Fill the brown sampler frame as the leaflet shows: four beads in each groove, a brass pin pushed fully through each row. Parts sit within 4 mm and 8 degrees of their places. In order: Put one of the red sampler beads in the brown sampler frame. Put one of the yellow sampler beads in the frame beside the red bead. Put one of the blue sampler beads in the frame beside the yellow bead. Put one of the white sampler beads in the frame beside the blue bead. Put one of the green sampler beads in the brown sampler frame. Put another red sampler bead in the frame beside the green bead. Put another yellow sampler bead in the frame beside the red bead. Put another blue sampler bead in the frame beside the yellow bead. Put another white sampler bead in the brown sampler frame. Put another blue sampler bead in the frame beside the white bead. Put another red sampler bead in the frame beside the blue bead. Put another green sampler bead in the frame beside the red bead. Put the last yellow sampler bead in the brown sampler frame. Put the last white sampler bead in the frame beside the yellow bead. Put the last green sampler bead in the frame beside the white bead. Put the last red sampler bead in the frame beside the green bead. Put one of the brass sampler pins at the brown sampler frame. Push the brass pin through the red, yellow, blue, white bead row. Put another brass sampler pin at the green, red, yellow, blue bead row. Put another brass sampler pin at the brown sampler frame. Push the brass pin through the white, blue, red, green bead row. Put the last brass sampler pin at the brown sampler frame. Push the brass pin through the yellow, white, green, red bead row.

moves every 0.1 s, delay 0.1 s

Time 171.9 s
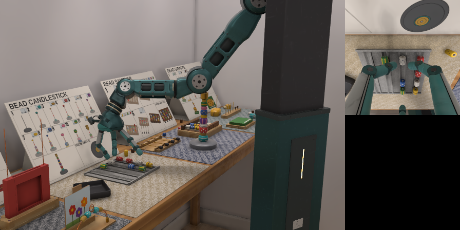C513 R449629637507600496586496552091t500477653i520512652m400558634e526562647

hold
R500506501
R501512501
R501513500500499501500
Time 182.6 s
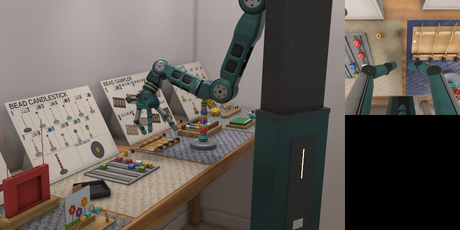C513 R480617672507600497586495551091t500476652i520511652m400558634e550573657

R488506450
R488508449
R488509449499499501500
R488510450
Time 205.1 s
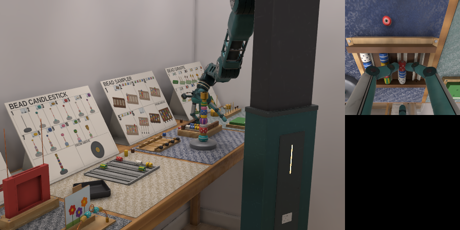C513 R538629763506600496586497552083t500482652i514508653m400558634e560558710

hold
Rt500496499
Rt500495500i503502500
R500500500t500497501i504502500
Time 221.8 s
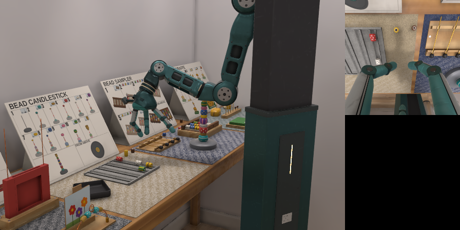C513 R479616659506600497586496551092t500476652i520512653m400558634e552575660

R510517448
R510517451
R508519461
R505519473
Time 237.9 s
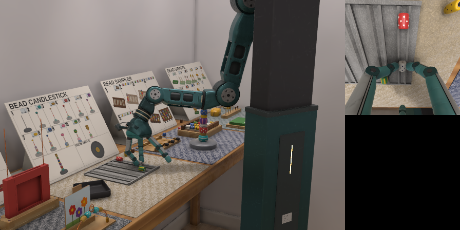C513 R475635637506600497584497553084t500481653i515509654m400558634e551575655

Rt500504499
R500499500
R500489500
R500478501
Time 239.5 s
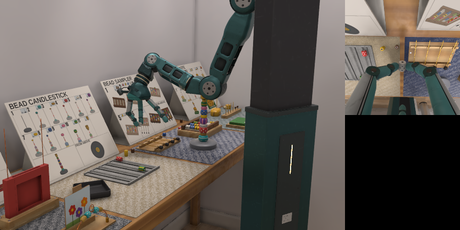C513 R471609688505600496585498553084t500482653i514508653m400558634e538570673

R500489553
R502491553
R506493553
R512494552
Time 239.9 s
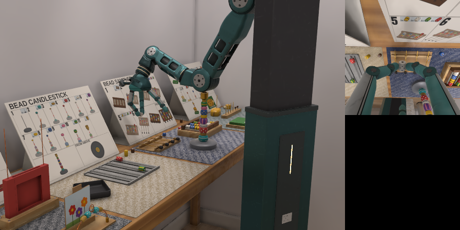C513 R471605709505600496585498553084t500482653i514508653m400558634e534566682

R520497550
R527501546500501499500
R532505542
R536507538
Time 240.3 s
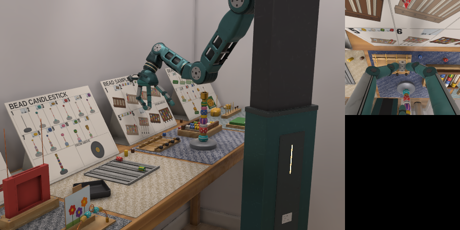C513 R479604730506600496585497552084t500482653i514508653m400558634e534561694

R540509535501500500500
R543510532
R544511529
R545512527
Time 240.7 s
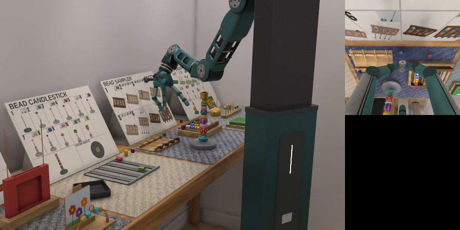C513 R496608746505600496585497552084t500482653i514508653m400558634e542560701

R546513525
R547514523
R547514522
R547514521
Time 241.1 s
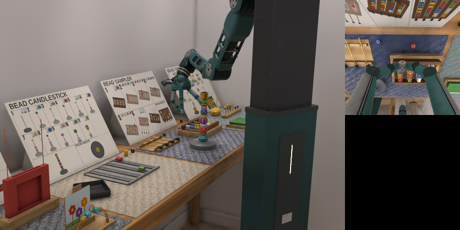C513 R517613757505600496585498552084t500482653i514508653m400558634e551559706

R548515520
R547516519
R540513516
R530510512
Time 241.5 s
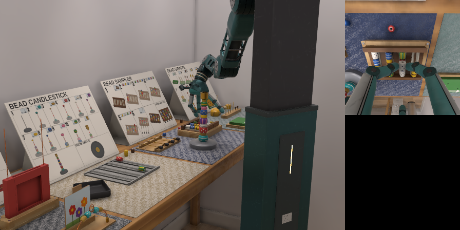C513 R537620765505600496585498552084t500482653i514508653m400558634e559557712

R518507508
R509505504
R503502501
hold
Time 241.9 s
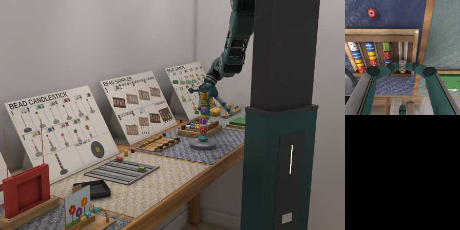C513 R547624769505600496585497552084t500482653i514508653m400558634e563554716

hold
hold
hold
R500505500
R500510500
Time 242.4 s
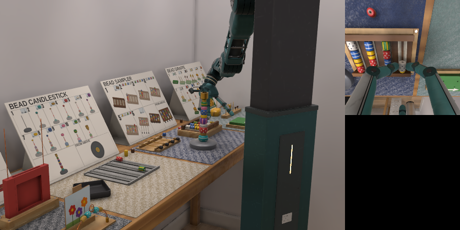C513 R547624769506600496585497552084t500482653i514508653m400558634e563554715

R500510499500501499500
R500508500
R501507499
R502505499
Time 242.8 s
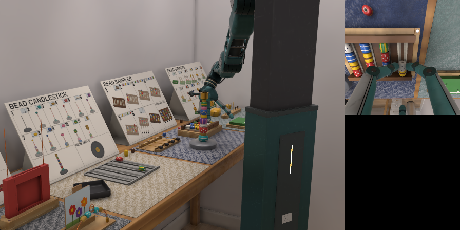C513 R547628769506600496586496551084t500482653i514508653m400558634e563553716

R502503499
R502501499
hold
hold
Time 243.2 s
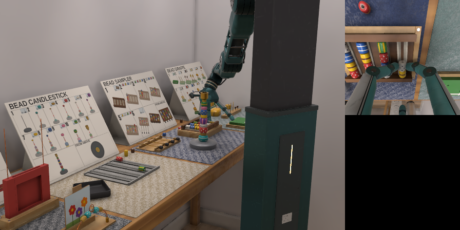C513 R548629769506600496586496551084t500482653i514508653m400558634e564553716

Rt500496499i503502500
hold
hold
Rt500495500i503502500
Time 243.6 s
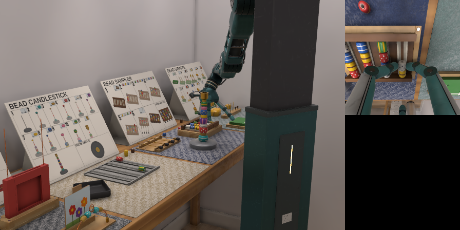C513 R548629768506600496586496551087t500479652i516509653m400558634e564553716

Ri503502499
Rt500498500
Rt500501500
hold
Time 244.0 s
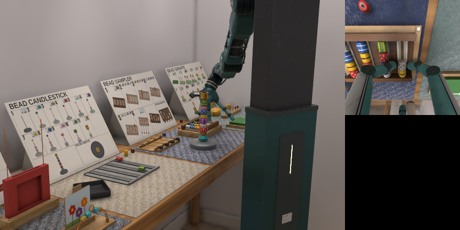C513 R548629768506600496586496551092t500475652i519511652m400558634e564553716

hold
R500489500
R497478499
R484476494
R469479488
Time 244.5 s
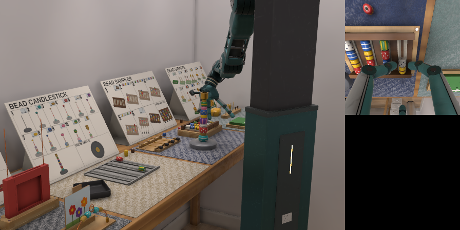C513 R547625768506600496586496551092t500476652i520512652m400558634e564555715

R457482484
R451484482
R450486481
R451486479
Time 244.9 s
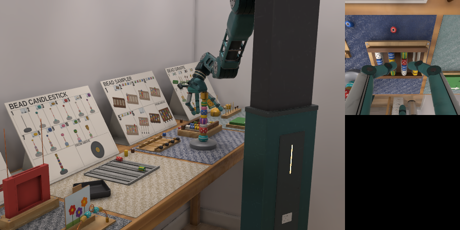C513 R528615761507600497586496551092t500476652i520512652m400558634e554559708

R451486478
R451486477500500501500
R453486475
R454487473
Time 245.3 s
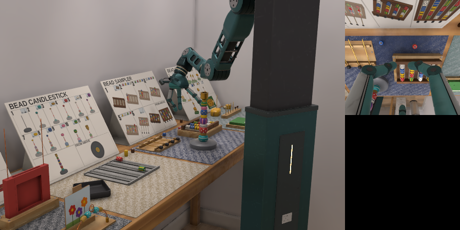C513 R509610753507600497586496551092t500476652i520512652m400558634e547560704

R455488470
R456489468
R459491465
R462492461
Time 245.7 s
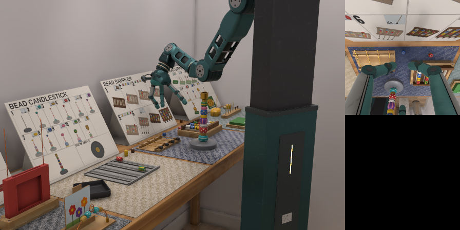C513 R489605740507600497586496551092t500476652i520512652m400558634e538560699

R467495456
R473497453
R482500450
R489504447
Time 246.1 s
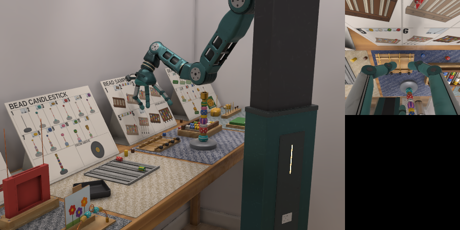C513 R474602722507600497586496551092t500476652i520512652m400558634e532562690

R495507446
R499508445
R502509446
R504510446
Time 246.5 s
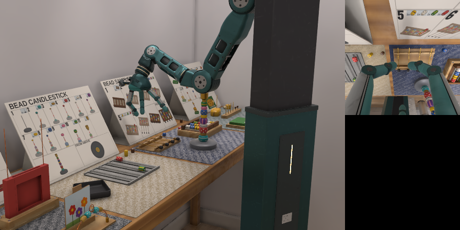C513 R471605698507600497586496551092t500476652i520512652m400558634e536568677

R505512446
R505513446
R506513447
R506513447500499501500
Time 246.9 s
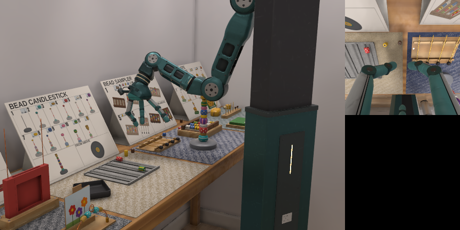C513 R473610675507600497586496551092t500476652i520512652m400558634e543573665

R506514447
R506514447
R506514447
R505515447
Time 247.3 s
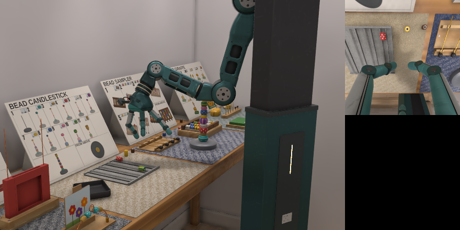C513 R475616651506600498585496552092t500476652i520512652m400558634e550575658

R506516448
R506516450
R505518460
R503519473
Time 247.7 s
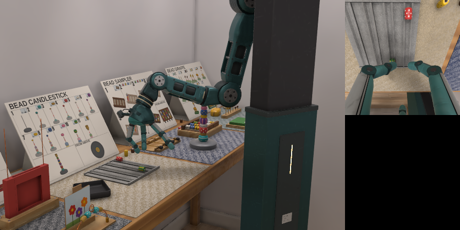C513 R478623629506600498585496552092t500476652i520512652m400558634e552576654

R501515487
R500509496
R500504500
hold
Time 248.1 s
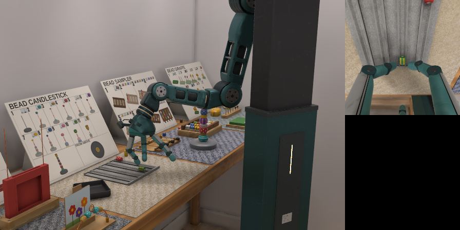C513 R478629621506600498585496552092t500476652i520512652m400558634e552575652

hold
R500500500
hold
hold
R500506500
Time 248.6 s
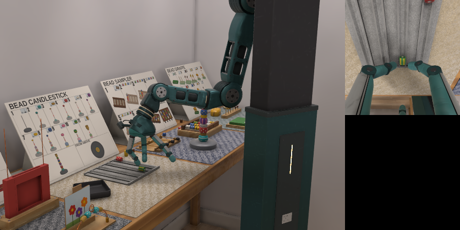C513 R478629621506600497585496552092t500476652i520512652m400558634e553575652

R500511500
R500512500499500500500
R500511500
R500508500
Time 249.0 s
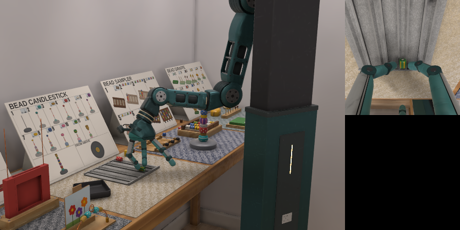C513 R478634621506600496585497552092t500476652i520512652m400558634e553576652

R500505500
hold
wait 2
Rt500505501i497498501
hold
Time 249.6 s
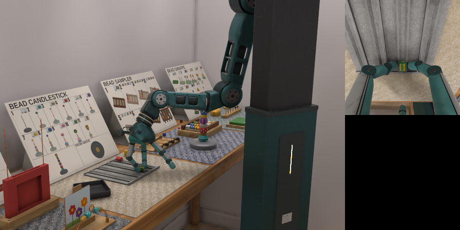C513 R478636621506600496585497552092t500476652i520512652m400558634e553576652

Rt500505500
Ri496498499
Ri496498499
Ri496498499
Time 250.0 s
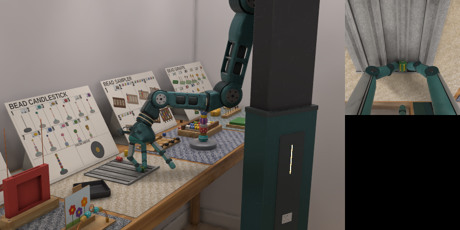C513 R478636621506600496585497552086t500481653i517510653m400558634e553576652

Rt500501499i495497499
Rt500502499
Rt500503499i495497499
Rt500504499i494497498
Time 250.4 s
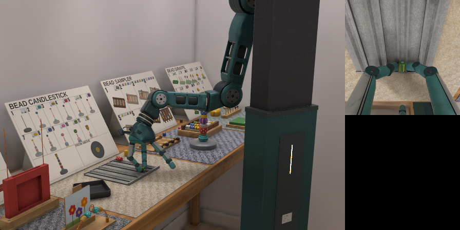C513 R478636621506600496586497552084t500481652i515509653m400558634e553576652

Ri494496497
Rt500504499
R500498500
R500489500
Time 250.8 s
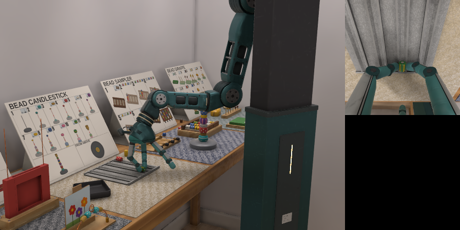C513 R478636621506600496586497552084t500482653i515509654m400558634e553576652

R500478501
R499470510
R498468521
R496473536
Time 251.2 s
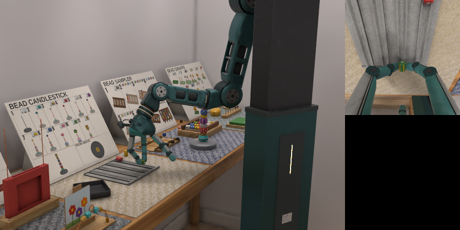C513 R478625624506600496585497552084t500482653i515508653m400558634e553576653

R494481547
R494486553
R494487553
R493487553
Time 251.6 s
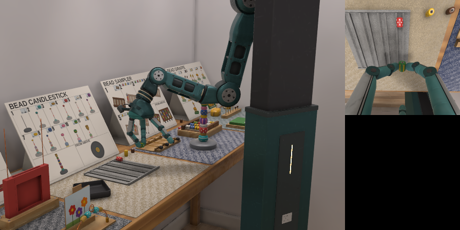C513 R476618641506600496585497552084t500482653i515508653m400558634e552576656

R494487552
R494487552
R494488553
R494489553
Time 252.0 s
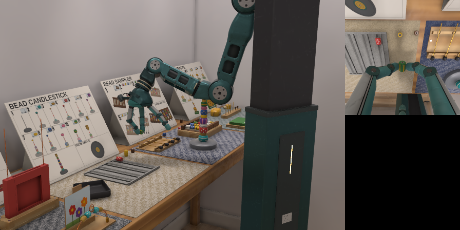C513 R474612664506600496585498552084t500482653i515508653m400558634e547574662

R495489553
R495489553
R496490553
R498491554
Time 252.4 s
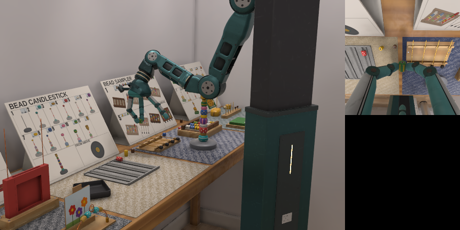C513 R472607688506600496585498552084t500482653i515508653m400558634e539571671

R499492554
R503493553
R507495553
R514498552
